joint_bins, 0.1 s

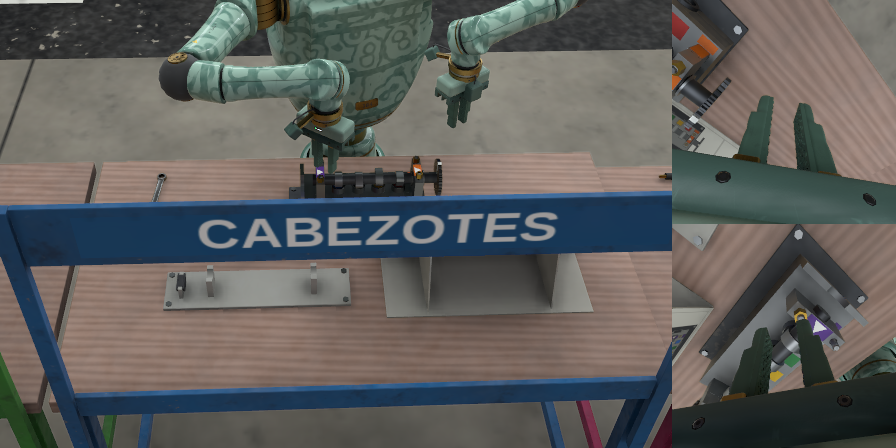R joints 96 49 -82 112 -128 120 77, 444 -214 190, -1 0 -100, -81 -59 0, 23. L joints 112 33 -99 116 -110 101 65, 406 106 193, -1 0 -100, -26 97 0, 20. Torso joints 332. Base. Camera 1720 -680 1359, -66 26 -70, 35 94 1

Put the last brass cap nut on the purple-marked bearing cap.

128 147 122 133 130 119 86 54 125 120 131 119 125 131 158 47 128 128 128 128
